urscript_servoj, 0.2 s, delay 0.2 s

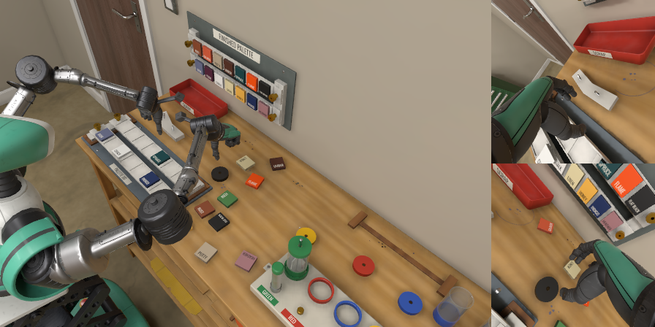R joints 128 33 -113 80 94 -52 31, 675 -112 106, 0 0 -100, 96 29 0, 59, tips 15 10 124, 24 84 126, 7 84 125, -10 41 66, -21 39 60. L joints 135 22 -121 87 88 -93 119, 597 156 89, 0 0 -100, -46 -89 0, 58, tips 15 -10 124, 24 -83 126, 6 -84 125, -10 -40 66, -21 -39 59. Torso joints 160. Base. Camera 101 -853 1042, 46 50 -73, 74 -68 -1
servoj([2.2407, 0.5815, -1.9779, 1.3950, 1.6358, -0.9079, 0.5463]) # right
rq_move(98) # right
set_thumb([0.015, 0.010, 0.124]) # right
set_index([0.024, 0.084, 0.126]) # right
set_middle([0.007, 0.084, 0.125]) # right
set_ring([-0.010, 0.041, 0.066]) # right
set_little([-0.021, 0.039, 0.060]) # right
servoj([2.3605, 0.3840, -2.1197, 1.5240, 1.5372, -1.6187, 2.0757]) # left
rq_move(101) # left
set_thumb([0.015, -0.010, 0.124]) # left
set_index([0.024, -0.083, 0.126]) # left
set_middle([0.006, -0.084, 0.125]) # left
set_ring([-0.010, -0.040, 0.066]) # left
set_little([-0.021, -0.039, 0.059]) # left
set_torso([0.160])
set_base([0.000, 0.000, 0.0000])

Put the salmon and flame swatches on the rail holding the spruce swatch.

servoj([2.2455, 0.5756, -1.9788, 1.3990, 1.6316, -0.9116, 0.5564]) # right
rq_move(99) # right
servoj([2.3646, 0.3961, -2.1211, 1.5364, 1.5349, -1.6155, 2.0773]) # left
rq_move(100) # left
set_thumb([0.015, -0.011, 0.124]) # left
set_index([0.023, -0.084, 0.126]) # left
set_base([0.029, -0.074, -0.0020])
